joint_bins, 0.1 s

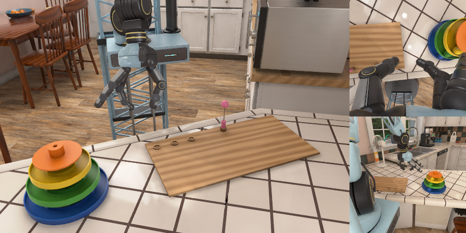R joints -36 16 -43 133 35 18 54, 603 -30 1035, 35 -4 -94, 0 -100 4, 44, tips 0 -35 176, 30 124 157, 0 32 178, -30 125 157. Torso joints 528. Camera 1390 -89 1455, -84 17 -51, 21 98 -2

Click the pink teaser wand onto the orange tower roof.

121 125 130 132 125 124 129 73 128 128 128 128 128 128 128 128 128 128 128 128 128
